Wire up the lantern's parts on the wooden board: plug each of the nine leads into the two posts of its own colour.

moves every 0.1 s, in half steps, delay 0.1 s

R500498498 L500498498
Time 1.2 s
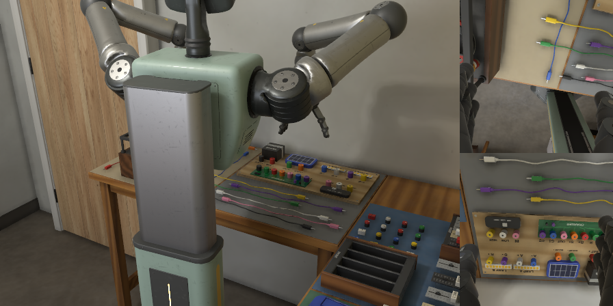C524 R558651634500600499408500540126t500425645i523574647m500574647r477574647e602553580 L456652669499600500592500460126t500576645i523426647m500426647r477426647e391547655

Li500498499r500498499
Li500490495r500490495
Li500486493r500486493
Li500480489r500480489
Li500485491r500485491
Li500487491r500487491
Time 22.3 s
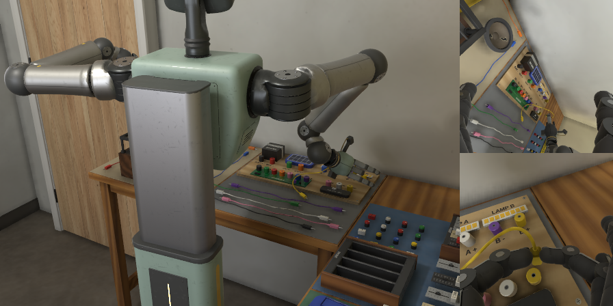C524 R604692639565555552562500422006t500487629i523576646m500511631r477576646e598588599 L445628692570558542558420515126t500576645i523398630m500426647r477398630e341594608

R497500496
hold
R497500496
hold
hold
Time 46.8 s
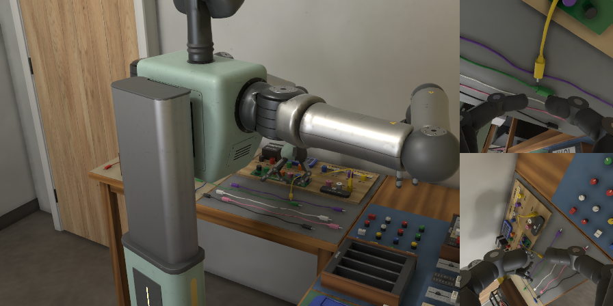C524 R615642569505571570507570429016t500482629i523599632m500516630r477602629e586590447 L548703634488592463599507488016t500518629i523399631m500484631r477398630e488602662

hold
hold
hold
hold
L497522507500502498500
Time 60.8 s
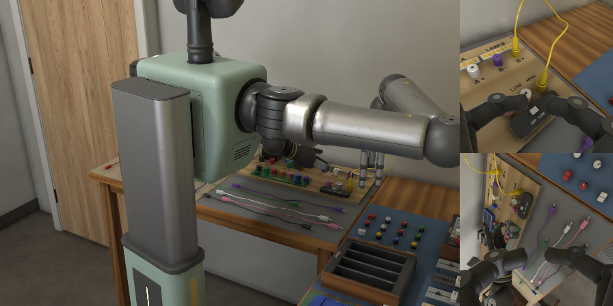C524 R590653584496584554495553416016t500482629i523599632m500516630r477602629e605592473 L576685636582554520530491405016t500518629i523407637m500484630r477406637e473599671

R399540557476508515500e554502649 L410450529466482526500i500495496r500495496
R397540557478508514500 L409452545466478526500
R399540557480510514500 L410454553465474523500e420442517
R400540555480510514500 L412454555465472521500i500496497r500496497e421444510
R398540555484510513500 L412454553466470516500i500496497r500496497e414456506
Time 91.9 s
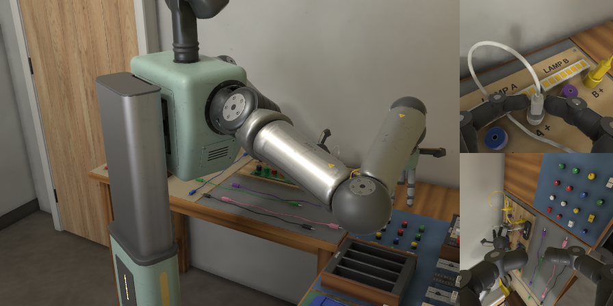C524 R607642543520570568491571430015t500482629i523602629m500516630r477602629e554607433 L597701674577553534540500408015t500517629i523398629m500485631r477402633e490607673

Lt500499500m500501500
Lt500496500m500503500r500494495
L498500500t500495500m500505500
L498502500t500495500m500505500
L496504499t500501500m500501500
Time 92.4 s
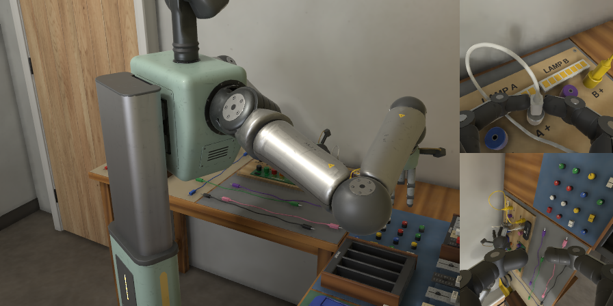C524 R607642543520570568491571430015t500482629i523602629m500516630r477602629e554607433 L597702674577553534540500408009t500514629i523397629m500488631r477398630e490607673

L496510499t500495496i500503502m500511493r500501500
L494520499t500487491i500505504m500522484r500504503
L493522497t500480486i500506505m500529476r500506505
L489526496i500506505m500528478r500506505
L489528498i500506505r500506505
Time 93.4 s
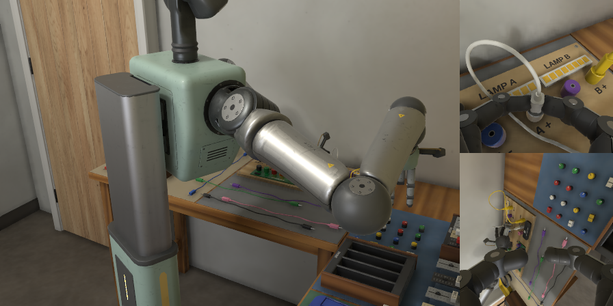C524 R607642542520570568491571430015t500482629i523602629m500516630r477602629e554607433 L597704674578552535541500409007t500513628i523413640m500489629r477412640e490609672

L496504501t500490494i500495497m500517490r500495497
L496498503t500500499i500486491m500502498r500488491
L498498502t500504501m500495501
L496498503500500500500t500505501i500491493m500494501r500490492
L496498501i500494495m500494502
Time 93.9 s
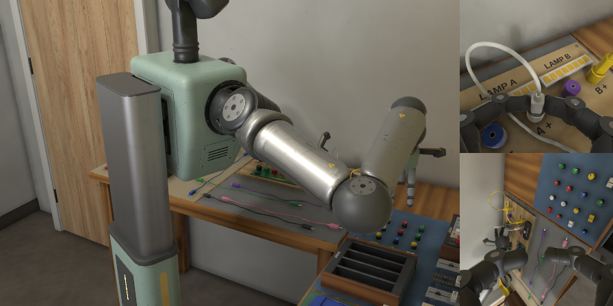C524 R607642543520571568491571430015t500482629i523602629m500516630r477602629e554607433 L597704674577554534540500409013t500516628i523402633m500486630r477401632e490608672

Lt500503501m500497501
Lm500500501r500498498
Lt500500501m500501500r500498498
L496496499t500499500r500497498
L493494497
L489494496r500497497
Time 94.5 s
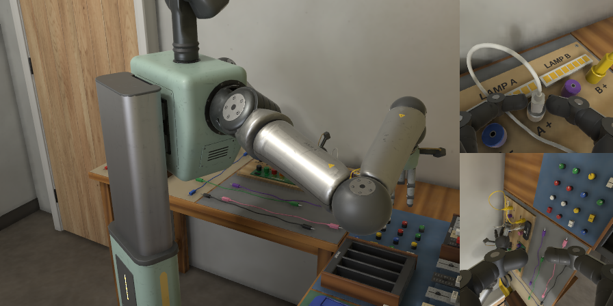C524 R607642543520570568491571430015t500482629i523602629m500516630r477602629e554607433 L597704674577554534540500408017t500518629i523398630m500484631r477398630e490608673

L487494494
L489494494
L489494494
L489494494
L489494494r500496497
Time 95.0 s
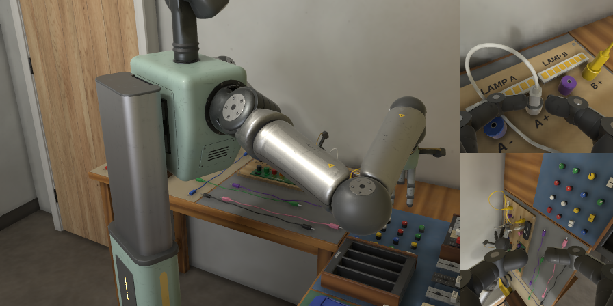C524 R607642543520570568491571430015t500482629i523602629m500516630r477602629e554607433 L594703672577554534540500408016t500518629i523398630m500484631r477400631e489607674

L489494494r500497497
L490494492r500498498
L492494491
L490494492
L490494492
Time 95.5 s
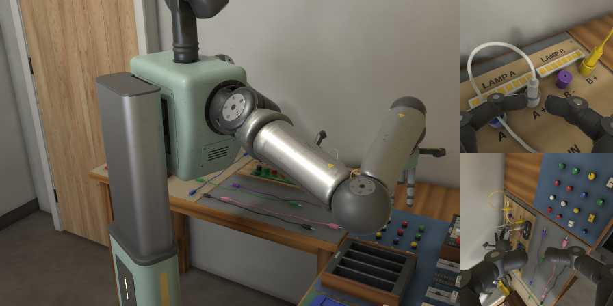C524 R607642543520570568491571430015t500482629i523602629m500516630r477602629e554607433 L592702670577554534540500408016t500518629i523398630m500484631r477397629e487606675

L491496494
L490496492
L490494492
L490494492
L491496494
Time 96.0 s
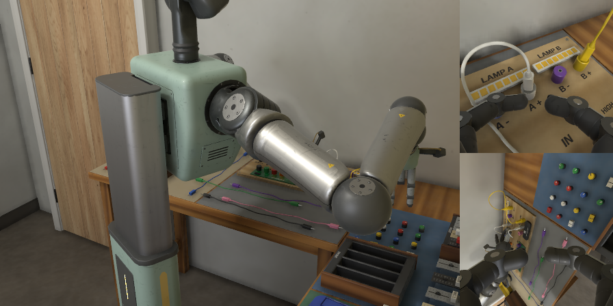C524 R607642543520570568491571430015t500482629i523602629m500516630r477602629e554607433 L590701668577554534540500408016t500518629i523398630m500484631r477397629e487605675

L490496492
L492494491
L492494491
L490496492
L490496492
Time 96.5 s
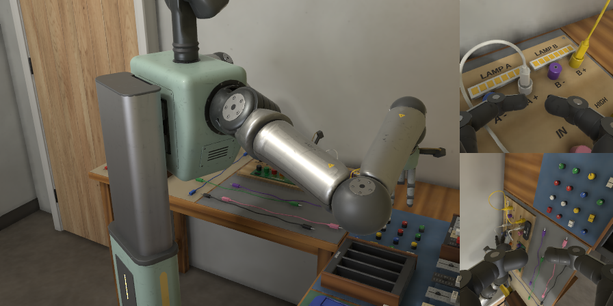C524 R607642543520570568491571430015t500482629i523602629m500516630r477602629e554607433 L588700666577554534540500408016t500518629i523398630m500484631r477397629e486604676

L490496492
L492496491
L493496493
hold
hold
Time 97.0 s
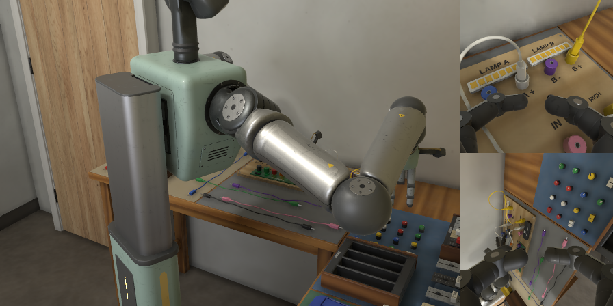C524 R607642543520570568491571430015t500482629i523602629m500516630r477602629e554607433 L587699664577554534540500409016t500518629i523398630m500484631r477397629e486604676

hold
L496498499
L491496498
L487494496
L487492496
L489494496
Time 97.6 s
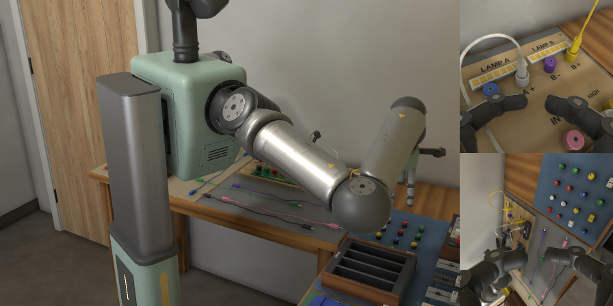C524 R607642543520570568491571430015t500482629i523602629m500516630r477602629e554607433 L585698663577554534540500409016t500518629i523398630m500484631r477397629e485603677

L489494496
L487494496
L487494496
L487494496
L489494494
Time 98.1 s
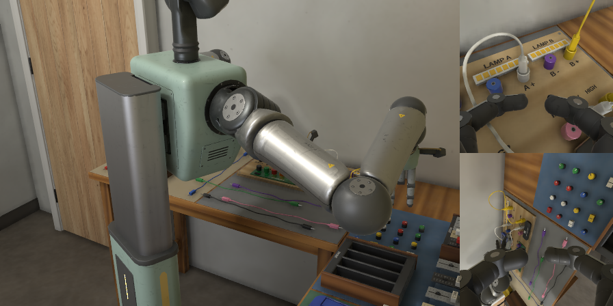C524 R607642543520570568491571430015t500482629i523602629m500516630r477602629e554607433 L582697662577554534541500409016t500518629i523398630m500484631r477397629e484602678

L489494494
L487494496
L487496496
L487496496
L487494498
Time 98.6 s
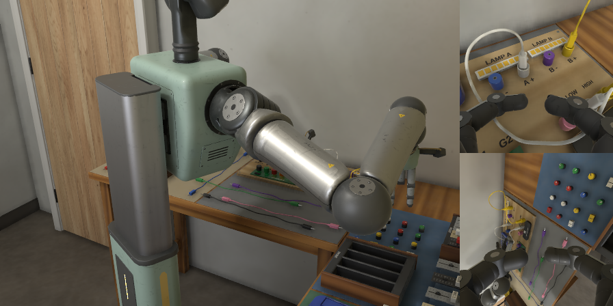C524 R607642543520570568491571430015t500482629i523602629m500516630r477602629e554607433 L580696660577554534540500409016t500518629i523398630m500484631r477397629e482601678

L487494496
L487496496
L487496496
L489494496
L489494494
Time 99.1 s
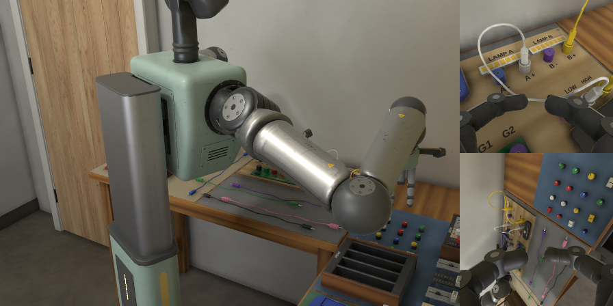C524 R607642543520570568491571430015t500482629i523602629m500516630r477602629e554607433 L577695659577554534540500409016t500518629i523398630m500484631r477397629e481600679

L487496496
L487496496
L487496496
L487496496
L489496496
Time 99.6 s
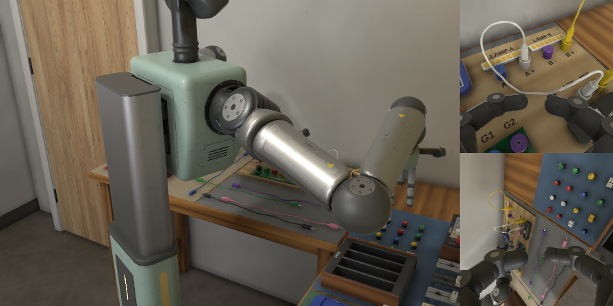C524 R607642543520570568491571430015t500482629i523602629m500516630r477602629e554607433 L574694658577554534540500408016t500518629i523398630m500484631r477397629e480599680

L491496498
hold
L498498500
hold
hold
L492496499
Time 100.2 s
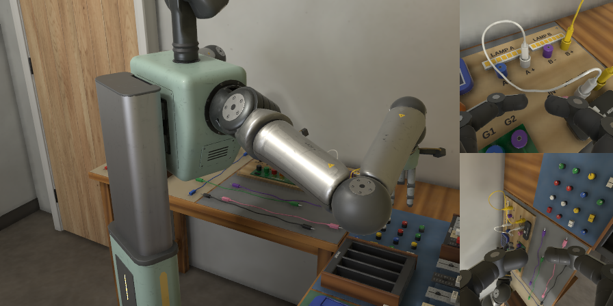C524 R607642543520570568491571430015t500482629i523602629m500516630r477602629e554607433 L574694658577554534540500409016t500518629i523398630m500484631r477397629e480599680

L489494496
L487494496
L487494496
L489494496
L489494496
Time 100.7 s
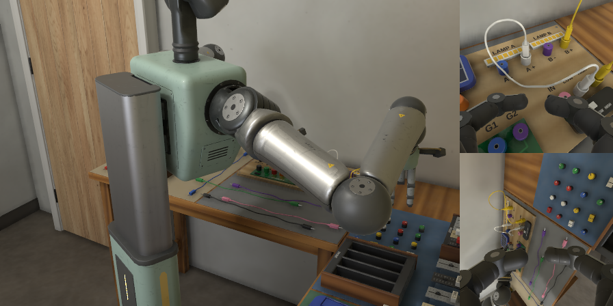C524 R607642543520570568491571430015t500482629i523602629m500516630r477602629e554607433 L571693657577554534540500409016t500518629i523398630m500484631r477397629e479598681

L487494496
L487494496
L487496496
L487496496
L487496496
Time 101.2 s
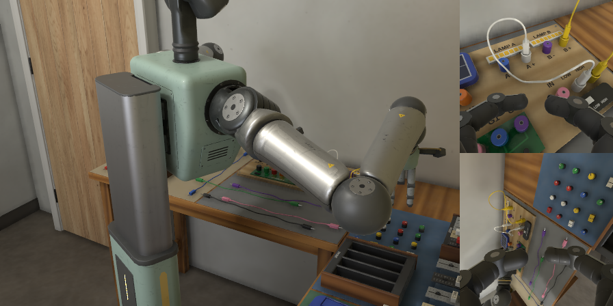C524 R607642543520570568491571430015t500482629i523602629m500516630r477602629e554607433 L568692656577554534540500409016t500518629i523398630m500484631r477397629e478597681

L489494496
L489494496
L487494496
L487496496
L487496496
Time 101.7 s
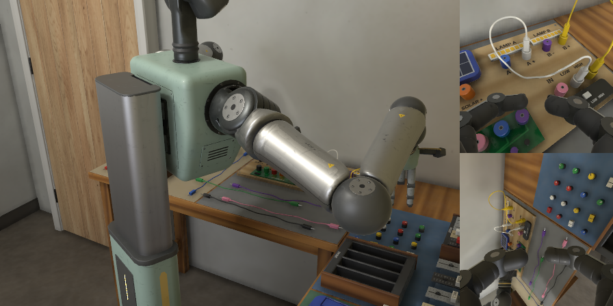C524 R607642543520570568491571430015t500482629i523602629m500516630r477602629e554607433 L566691654577554534541500409016t500518629i523398630m500484631r477397629e477596681

L487496496
L487496496
L487496494
L487496494
L487496496
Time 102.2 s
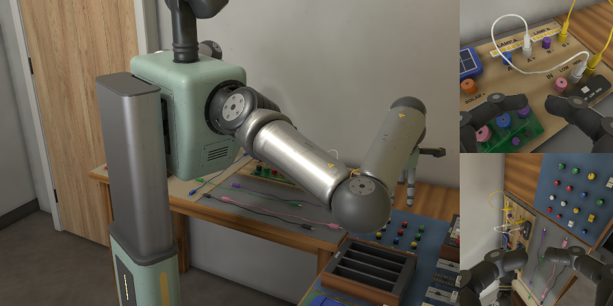C524 R607642543520570568491571430015t500482629i523602629m500516630r477602629e554607433 L563690653577554534541500409016t500518629i523398630m500484631r477397629e477595682

L489496496
L489494496
L487494496
L489496496
hold
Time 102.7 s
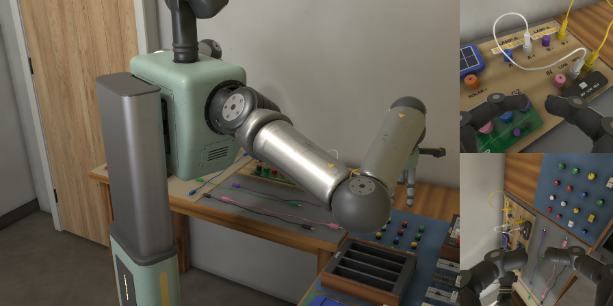C524 R607642543520570568491571430015t500482629i523602629m500516630r477602629e554607433 L560689652577554534541500409016t500518629i523398630m500484631r477397629e476594682

hold
hold
L494498501
L491496498
L489494496
L487494496
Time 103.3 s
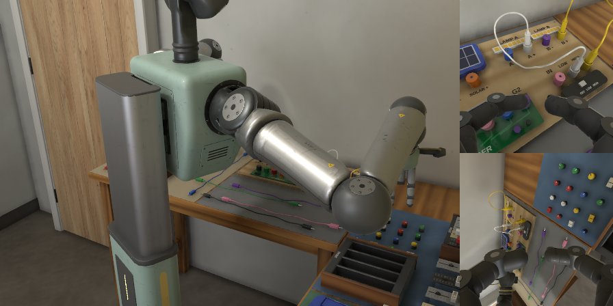C524 R607642543520570568491571430015t500482629i523602629m500516630r477602629e554607433 L559688651577554534541500409016t500518629i523398630m500484631r477397629e476593682

L487494496
L487496496
L489494496e492504503
L489494496e489508506
L487494496e487508504
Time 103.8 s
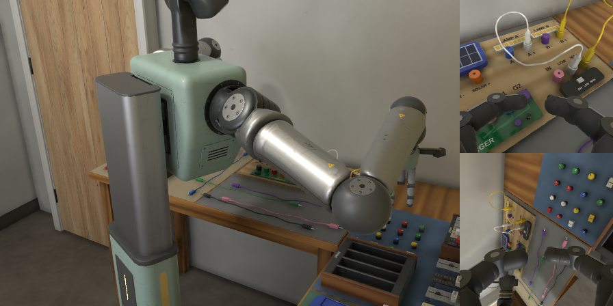C524 R607642543520570568491571430015t500482629i523602629m500516630r477602629e554607433 L557687650577554534540500409016t500518629i523398630m500484631r477397629e475593682

L487496494e490508502
L487496494e492508503
L489496494e492508501
L489496494e494510503
L489496494e496508503
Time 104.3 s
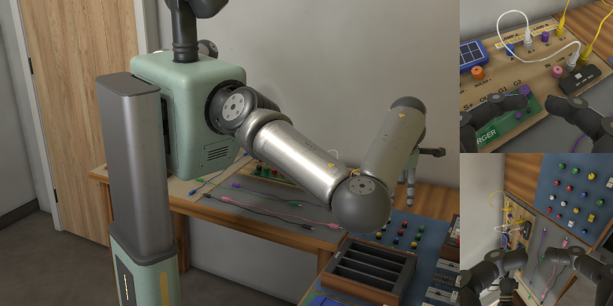C524 R607642543520571568491571430015t500482629i523602629m500516630r477602629e554606433 L554686649577554534540500409016t500518629i523398630m500484631r477397629e473595683

L489498494e496508503
L491496494
L491494494
L491496496
L494498499500500500500
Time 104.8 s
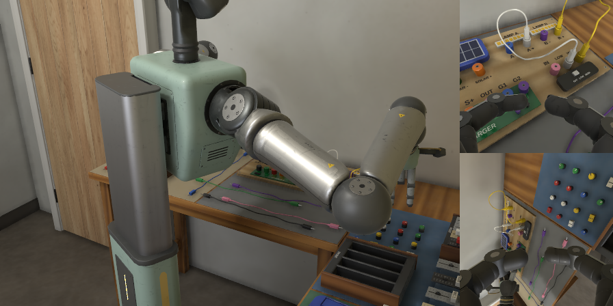C524 R607642543520570568491571430015t500482629i523602629m500516630r477602629e554607433 L552685647577554534541500409016t500518629i523398630m500484631r477397629e473595683

hold
hold
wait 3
L496500499
hold
hold
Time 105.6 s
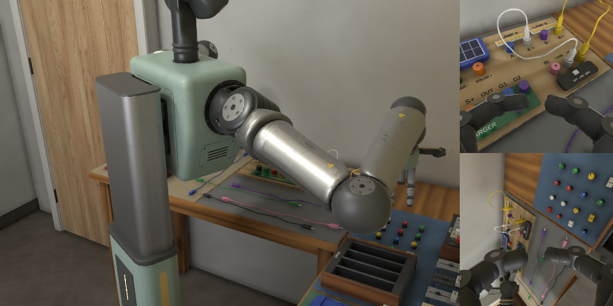C524 R607642543520570568491571430015t500482629i523602629m500516630r477602629e554607433 L552686647577554534541500409016t500518629i523398630m500484631r477397629e473595683

hold
L493496497
L487492494498500502500
L487492494
L489494498
hold
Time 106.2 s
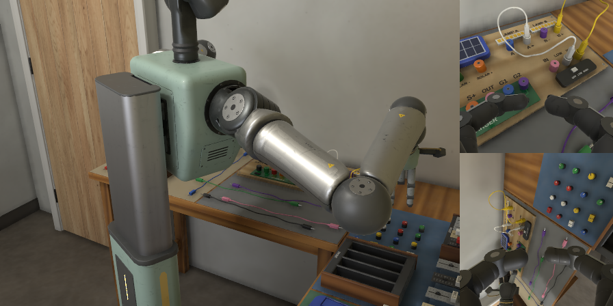C524 R607642543520570568491571430015t500482629i523602629m500516630r477602629e554607433 L550684646576555534541500409016t500518629i523398630m500484631r477397629e471595684

hold
hold
L491496498500498500500
L484490493500498502500
L486492492
hold
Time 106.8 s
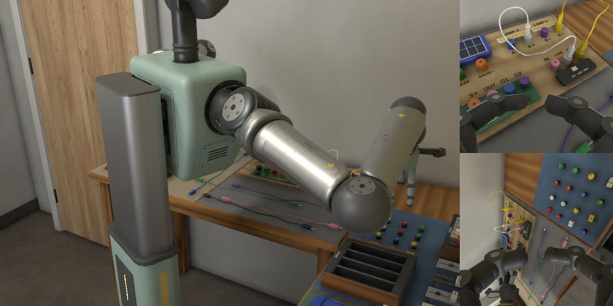C524 R607642543520571568491571430015t500482629i523602629m500516630r477602629e554607433 L549683645575556535541501409016t500518629i523398630m500484631r477397629e470594684

hold
hold
L494496499
L485492497498500500500
L484490493
hold
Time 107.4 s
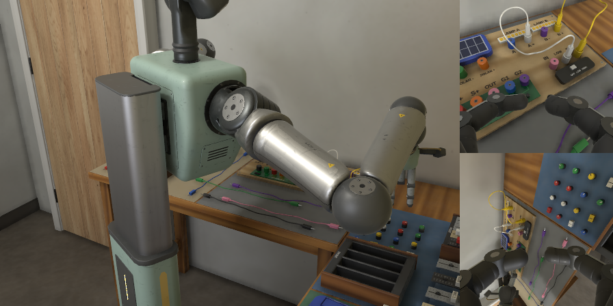C524 R607642543520571568491571430015t500482629i523602629m500516630r477602629e554607433 L547682645575557534541500409016t500518629i523398630m500484631r477397629e470593684

hold
L496500501
hold
hold
L497504492491498504500
L498506490483494507500e402574522
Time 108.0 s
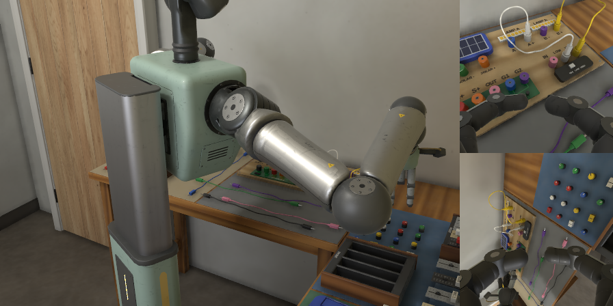C524 R607642543520570568491571430015t500482629i523602629m500516630r477602629e554607433 L547682643574558533542498409016t500518629i523398630m500484631r477397629e466596686

L495506495479490508500e413578514
L495504497479490506500
L497506496477488508500e479552494
L499506494477488508500
L497506494477488508500e515514495
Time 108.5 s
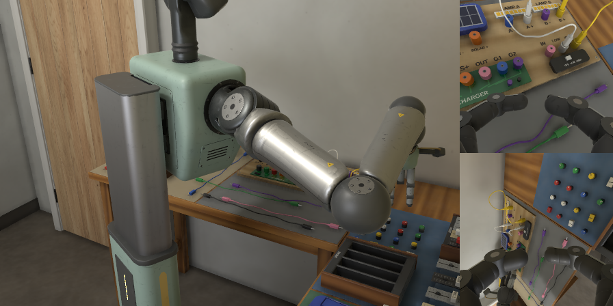C524 R607642543520571568491571430015t500482629i523602629m500516630r477602629e554607433 L547684641567569527551483416016t500518629i523398629m500484631r477397629e453612686

L500506490473484509500
L501510484461474511500
L500514480450464515500
L500514478446454516500
L502514477448448516500
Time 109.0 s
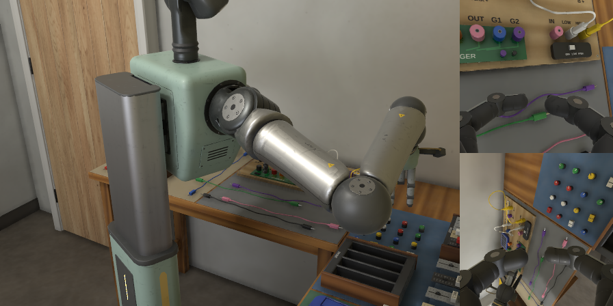C524 R607642543520571568491570430015t500482629i523602629m500516630r477602629e554607433 L547688636553584514574462445016t500518629i523398629m500484631r477397629e462613684

L502514477450446513500
L502514477451444511500e515506495
L500514478453440509500
L500516478454440506500
L500518478454440506500
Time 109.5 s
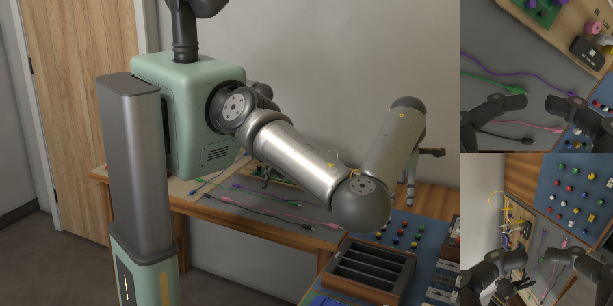C524 R607642543520570568491571430015t500482629i523602629m500516630r477602629e554607433 L548692629541591499591460510016t500518629i523398629m500484631r477397629e466617682

L500518480454440506500
L501520482454442504500
L501524482452442505500
L499526484448444507500
L499528486448450507500
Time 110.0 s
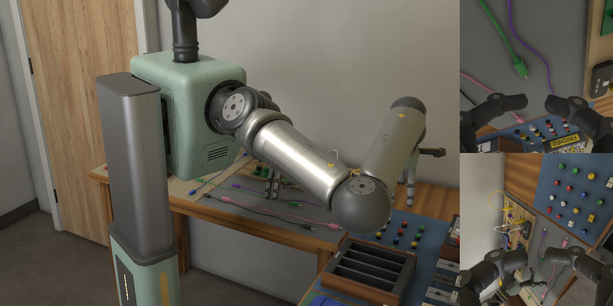C524 R607642543520570568491571430015t500482629i523602629m500516630r477602629e554607433 L549699623540589480570485570016t500518629i523398629m500484631r477397629e459625681

L498532490452458507500
L497536492461466507500
L497534494478482504500
L499530496
L500516498
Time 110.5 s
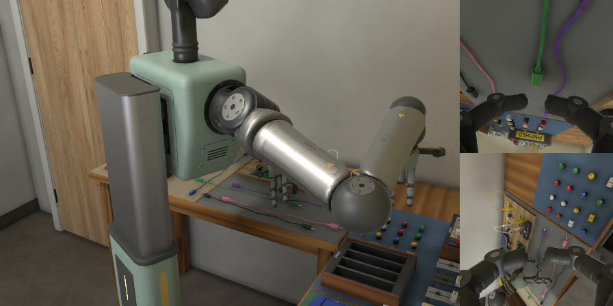C524 R607642543520571568491571430015t500482629i523602629m500516630r477602629e554607433 L549708621542584466550510586016t500518629i523398629m500484631r477397629e452633678

L498504500
L496500501
hold
hold
L498502498
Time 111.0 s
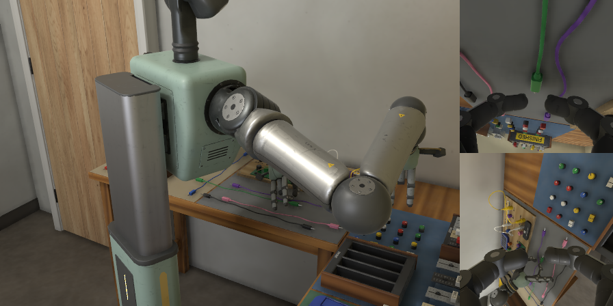C524 R607642543520570568491571430015t500482629i523602629m500516630r477602629e554607433 L549709621542584466551510586016t500518629i523398629m500484631r477397629e452633678

L499508496500502498500
L499510494500504498500
L497508494
L497508496
L498510498
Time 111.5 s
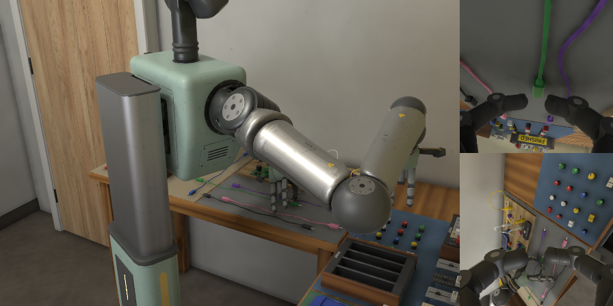C524 R607642543520570568491571430015t500482629i523602629m500516630r477602629e554607433 L549711619542584465552509585016t500518629i523398629m500484631r477397629e452634678

L498510500
L498510500
L498510500
L498510500
L498510500
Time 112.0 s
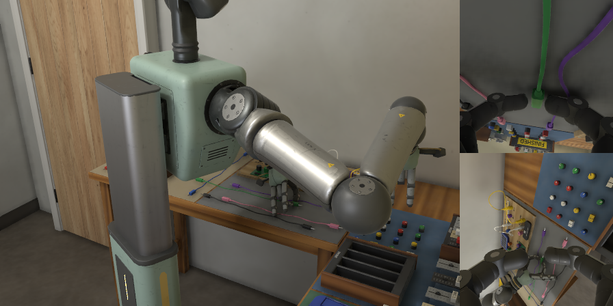C524 R607642543520570568491571430015t500482629i523602629m500516630r477602629e554607433 L549714620542583465552509585016t500517629i523398629m500484631r477397629e452636677

L498498500
Lt500501501
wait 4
L496500501t500499500m500501500
L496502501t500495500m500505500
hold
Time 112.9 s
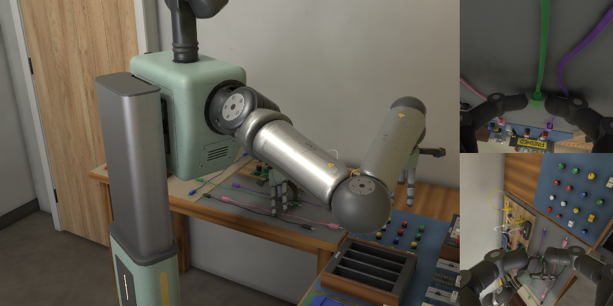C524 R607642543520570568491571430015t500482629i523602629m500516630r477602629e554607433 L549714620542583465552509585015t500517629i523397629m500484631r477397629e452636677

Lm500505500
Lt500499500m500501500
Lt500496497i500503503m500510495r500503502
Lt500490493i500505504m500518488r500506505
Lt500485490i500506505m500524482r500506505
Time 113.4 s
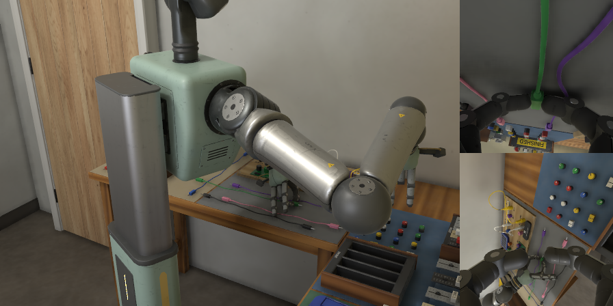C524 R607642543520570568491571430015t500482629i523602629m500516630r477602629e554607433 L549714620542583465552510585007t500514629i523398629m500489631r477399630e452636677

Li500506505r500506505
L498500500i500506505m500523484r500506505
L498498500r500507505
L498482500i500506505r500507504
L498460500504502497500t500485490i500506505m500524483r500507504
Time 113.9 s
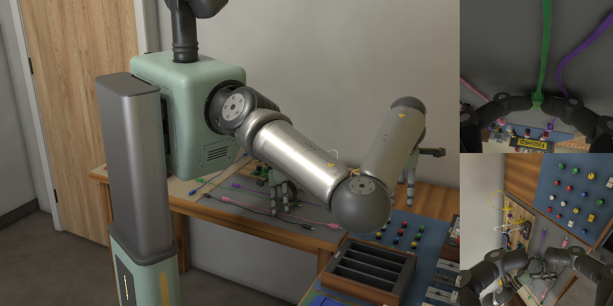C524 R607642543520570568491571430015t500482629i523602629m500516630r477602629e554607433 L549714619542584464552510585006t500513629i523400631m500490630r477408638e452635677

L500432500513508494500t500486491i500506505m500522485r500507504
L498412498525514491500t500489494i500507505m500517490r500507504
L494404501537522491500t500492495i500507505m500513492r500507504
L493408507547528491500i500507504r500507503
L487426527552530493500t500490494i500507504m500516490
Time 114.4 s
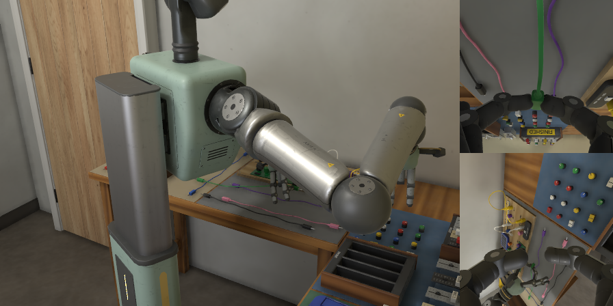C524 R607642543520570568491571430015t500482629i523602629m500516630r477602629e554607433 L548694620544587478563488577006t500513629i523410639m500490631r477419644e458625681

L480444546554532494500t500489493i500507504m500518488
L474466560556534496500t500488492i500507504m500520486e518450511
L472482568559534499500t500486491m500522484e519440513
L470490570558534504500t500487492m500521486e521428513
L472494568558534506500t500486491m500522484e526424507
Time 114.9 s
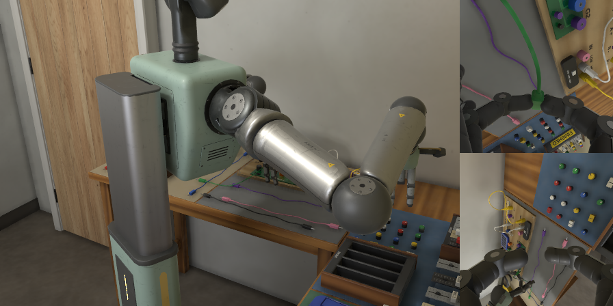C524 R607642543520570568491571430015t500482629i523602629m500516630r477602629e554607433 L543683636546588510580454538006t500513629i523419644m500490631r477423645e463609685

L472496568558534508500t500487492i500501500m500521486e533422500
L471496566559532512500t500486491m500522484e546424494
L472494568557530514500t500485490i500501500m500524482e552424486
L472494570558528516500i500502501e565426476
L469500573557526520500t500486491m500522484e573430464
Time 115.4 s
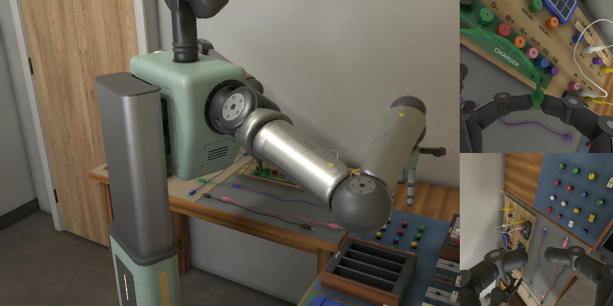C524 R607642543520571568491570430015t500482629i523602629m500516630r477602629e554607433 L536681655546578542588456484006t500513629i523421645m500490631r477423645e475588682

L471500574555524521500m500523484e579440455
L472512578553520523500m500522484e566484462
L478522577549518524500t500485490m500523483e552522472
L485546564540514519500m500524483e546548475
L494560546529508515500e541562478
